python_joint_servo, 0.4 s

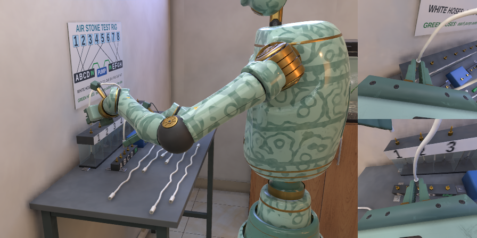R joints 44 6 -63 91 8 -78 81, 578 40 873, 85 18 -50, 21 -98 0, 10. L joints 63 33 -57 88 57 -46 29, 679 105 971, 73 -49 -48, -56 -83 0, 10. Torso joints 309. Base. Camera 125 1140 1304, 22 -94 -28, -97 -23 0
right.servo_j([0.767, 0.109, -1.096, 1.592, 0.136, -1.361, 1.414])
right.gripper.move(0.010)
left.servo_j([1.091, 0.569, -0.997, 1.543, 0.992, -0.805, 0.502])
left.gripper.move(0.010)
torso.move(0.309)
base.move(0.000, 0.000, 0.000)

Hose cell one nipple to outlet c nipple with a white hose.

right.servo_j([0.766, 0.109, -1.100, 1.579, 0.128, -1.347, 1.415])
right.gripper.move(0.000)
left.servo_j([1.081, 0.567, -0.997, 1.539, 0.982, -0.795, 0.499])
left.gripper.move(0.000)
